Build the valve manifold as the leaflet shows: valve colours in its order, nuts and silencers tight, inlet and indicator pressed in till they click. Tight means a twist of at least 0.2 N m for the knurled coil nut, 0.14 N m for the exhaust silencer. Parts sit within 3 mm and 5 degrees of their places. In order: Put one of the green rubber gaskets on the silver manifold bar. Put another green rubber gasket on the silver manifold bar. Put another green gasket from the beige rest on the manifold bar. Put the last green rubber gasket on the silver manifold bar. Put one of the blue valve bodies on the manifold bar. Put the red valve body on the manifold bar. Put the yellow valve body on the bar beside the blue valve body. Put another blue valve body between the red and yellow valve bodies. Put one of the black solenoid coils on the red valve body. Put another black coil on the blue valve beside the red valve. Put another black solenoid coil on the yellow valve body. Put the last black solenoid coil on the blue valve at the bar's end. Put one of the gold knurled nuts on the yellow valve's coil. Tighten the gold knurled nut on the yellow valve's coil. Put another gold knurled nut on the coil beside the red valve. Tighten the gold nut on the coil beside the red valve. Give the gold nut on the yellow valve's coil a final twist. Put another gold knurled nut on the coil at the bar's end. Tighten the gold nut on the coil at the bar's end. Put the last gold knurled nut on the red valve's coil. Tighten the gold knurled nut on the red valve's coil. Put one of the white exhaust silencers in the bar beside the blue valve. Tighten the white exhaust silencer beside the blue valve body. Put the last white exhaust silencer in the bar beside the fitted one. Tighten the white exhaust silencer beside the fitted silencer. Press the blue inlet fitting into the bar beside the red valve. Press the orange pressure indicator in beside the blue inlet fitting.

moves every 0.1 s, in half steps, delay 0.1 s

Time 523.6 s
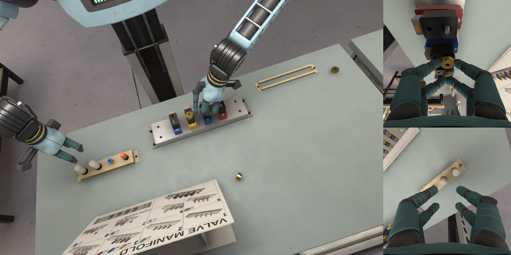C563 R388651305500600500406500535033t518476631i519525631m481525631r481476631e326593350 L487663342458590493515500401020t518519631i519483631m481493627r481507627e555585402

L503498514500640500500e454504414
L505498514500640500500
L507498512500640498500
L509498512500640498500
L508498510500640498500
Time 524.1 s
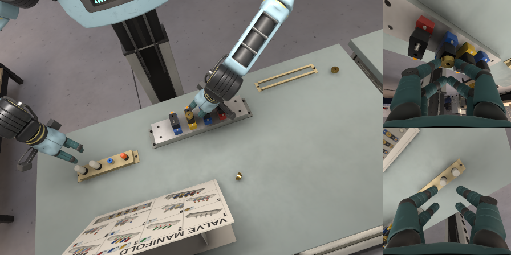C563 R388651305500600500406500535033t518476631i519525631m481525631r481476631e326593350 L488663345472590533423499436020t518519631i519483631m481493627r481507627e546586385

L510498508500642498500
L510498504500642498500e446488446
L510498502500640498500e452478454
L510498500500640498500
L510500498500640498500
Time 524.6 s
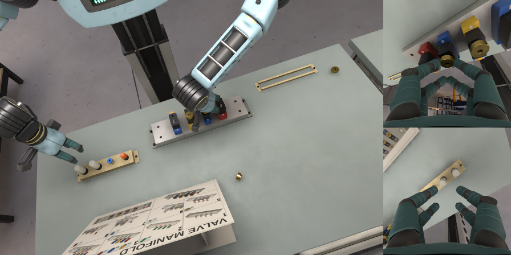C563 R388651305500600500406500535033t518476631i519525631m481525631r481476631e326593350 L491663346514590541406500533020t518518631i519482631m481493627r481507627e534584373

L510500496500642500500
L508498494500642500500
L506500494500640500500
L502500492500640500500
L500500492500640500500
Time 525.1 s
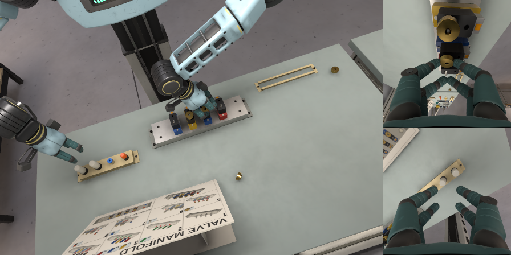C563 R388651305500600500406500535033t518476631i519525631m481525631r481476631e326593350 L493663344543590509480500598020t518517631i519481631m481493627r481507627e531579370

L498498492500634500500
L498498496500594500500
L498498500500550500500
hold
hold
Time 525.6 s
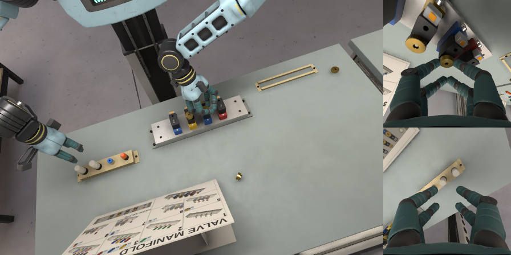C563 R388651305500600500406500535033t518476631i519525631m481525631r481476631e326593350 L493663341536590475558500582020t518517631i519481631m481493627r481507627e535572373

hold
L500498504500498502500t500493498i501513496m500502500
L502498504500488502500t500498499i500504499m500501500r500499500
L502498506500452502500t500501500i500499500m500499500r500501500
L504496510498412500500t500503500i500497500m500497500r500503500
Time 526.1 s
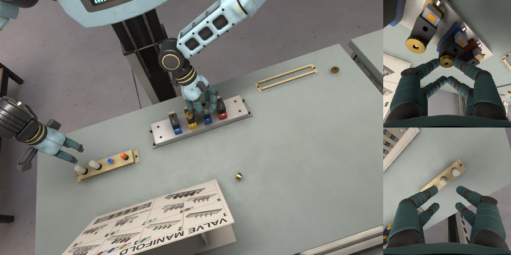C563 R388651305500600500406500535033t518476631i519525631m481525631r481476631e326593350 L493663341536590476556500583021t518518631i519480632m481493627r481507627e535572373

L503496512500380500500t500505500i500495500m500495500r500505500
L501498514500366500500t500509500i500493499m500487502r500513502
L499498514500362500500t500505500i500496499m500486503r500514503
L499500514500360500500m500488503r500512503
L497500512500360500500m500492502r500508502e504524506
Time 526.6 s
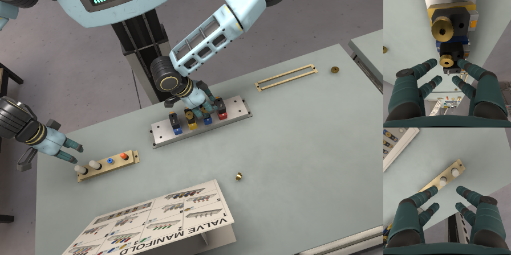C563 R388651305500600500406500535033t518476631i519525631m481525631r481476631e326593350 L493662344543590509481500598036t518526631i519474631m481482629r481518629e531579370

L495500512498362500500
L492500510498362500500
L492498508500362500500
L492500504500360500500m500499500
L490500502500362500500
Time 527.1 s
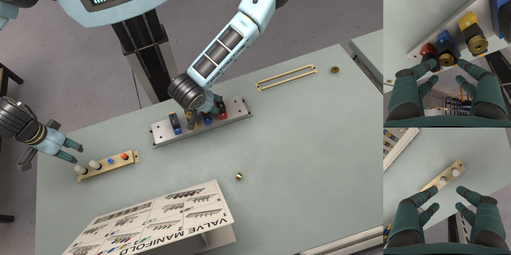C563 R388651305500600500406500535033t518476631i519525631m481525631r481476631e326593350 L491662346511590542403500524036t518526631i519474631m481475631r481525631e534584373

L490500500498362500500
L492500498498362502500e557500566
L494498496498360502500
L494498494500360502500
L494498494500360502500
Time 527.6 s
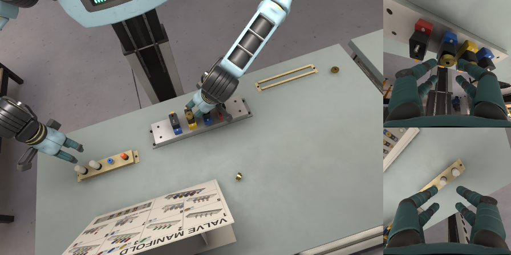C563 R388651305500600500406500535033t518476631i519525631m481525631r481476631e326593350 L488662345470590530430500429036t518526631i519474631m481474631r481526631e545586385

L496500492500360502500
L500500492498360502500
L502498492498362502500
L502498492498362502500
L502498494498362502500
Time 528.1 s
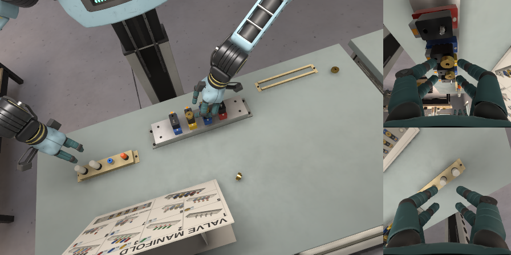C563 R388651305500600500406500535033t518476631i519525631m481525631r481476631e326593350 L487663342459591489525500403036t518526631i519474631m481474631r481526631e555585402

L504500494500360502500e503514518
L506502496498360502500
L508500496498360502500
L508500496496366500500e476548461
L508498498496404500500e478534463
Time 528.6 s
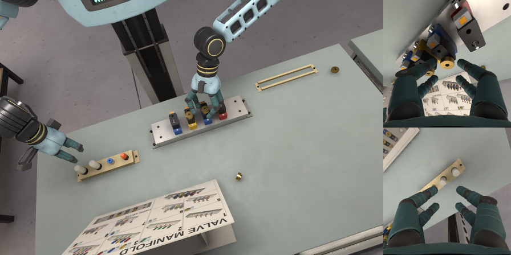C563 R388651305500600500406500535033t518476631i519525631m481525631r481476631e326593350 L489663340483591461592500461036t518526631i519474631m481474631r481526631e555589406

L504498500498448500500
hold
L500498502500496500500
hold
hold
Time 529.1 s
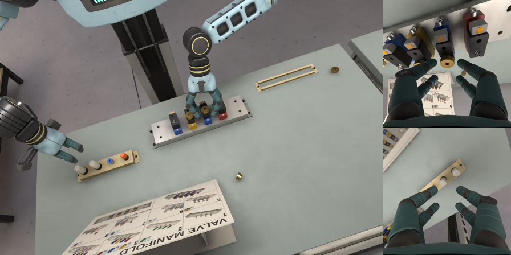C563 R388651305500600500406500535033t518476631i519525631m481525631r481476631e326593350 L490663339501590456600500502036t518526631i519474631m481474631r481526631e553593402

L500500502
hold
L500502502
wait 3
Lt500495500i500505500m500506500r500495500
L500500504500502500500t500488500i500511500m500512500r500489500
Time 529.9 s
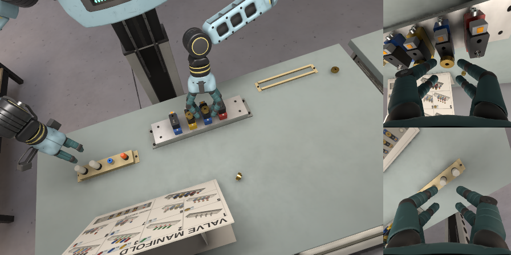C563 R388651305500600500406500535033t518476631i519525631m481525631r481476631e326593350 L490663339501590456600500502036t518526631i519474631m481474631r481525631e553593401

L498500504500512500500i500511500m500512500r500489500
L498500504500526500500t500498500i500505500m500504500r500495500
L494500502500554500500t500498498i500503498m500502498r500498498
L492500504500582500500t500494497i500509496m500506496r500494497
L492500504500610500500t500491496i500512495m500510495r500491495e517460525
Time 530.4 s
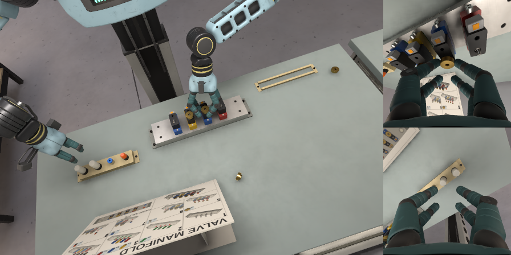C563 R388651305500600500406500535033t518476631i519525631m481525631r481476631e326593350 L489663340493590457599500483022t518519631i519481631m481485630r481515630e554592403

L492498506500626500500r500492497e513456511
L492496508500636500500t500490497i500512496m500507498r500494498e506460494
L490496508498638500500m500503499e495474472
L492496510498640500500m500502500
L493496512500640502500
